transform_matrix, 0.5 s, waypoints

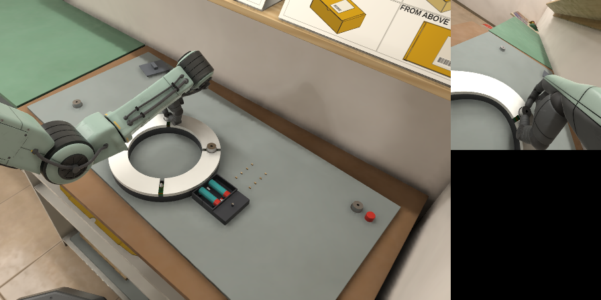R 664 94 810, 0 0 -100, 24 97 0, 8, tips 22 35 129, 24 74 131, 8 52 80, -13 50 71. Base. Camera 168 -549 1510, 53 45 -72, 68 -73 5
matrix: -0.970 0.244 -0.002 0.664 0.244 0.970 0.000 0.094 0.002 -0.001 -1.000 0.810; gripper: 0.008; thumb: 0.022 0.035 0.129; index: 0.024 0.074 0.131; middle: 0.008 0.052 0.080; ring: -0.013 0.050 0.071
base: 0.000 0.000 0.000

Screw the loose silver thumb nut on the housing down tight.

matrix: -0.600 0.800 0.002 0.663 0.800 0.600 0.000 0.092 -0.001 0.002 -1.000 0.809; gripper: 0.000; thumb: 0.023 0.043 0.125; index: 0.026 0.063 0.126; middle: 0.008 0.053 0.076; ring: -0.013 0.051 0.068
